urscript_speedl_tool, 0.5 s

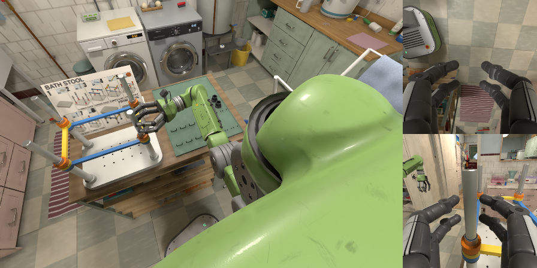R -230 481 362, -84 1 -54, -54 0 84, 30, tips 18 -23 147, 18 23 146, -18 23 146, -18 -24 147. L -530 636 -348, 0 100 0, -90 0 -43, 34, tips 18 25 146, 18 -25 146, -18 -25 147, -18 25 147. Base. Head -40 57. Camera 798, 0 84 54, 100 0 0

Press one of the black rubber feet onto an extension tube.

speedl(in_tool([0.029, 0.010, -0.114, 0.02, -0.29, -0.25]), a=5) # right
rq_move(168) # right
set_thumb([0.000, -0.013, 0.001]) # right
set_index([0.000, 0.013, 0.000]) # right
set_middle([0.000, 0.013, 0.000]) # right
set_ring([0.000, -0.012, 0.000]) # right
speedl(in_tool([0.000, 0.000, 0.000, 0.00, 0.00, 0.00]), a=5) # left
rq_move(185) # left
set_thumb([0.000, 0.000, 0.000]) # left
set_index([0.000, 0.000, 0.000]) # left
set_middle([0.000, 0.000, 0.000]) # left
set_ring([0.000, 0.000, 0.000]) # left
set_base([0.000, 0.000, 0.000])
set_head([0.00, 0.00])
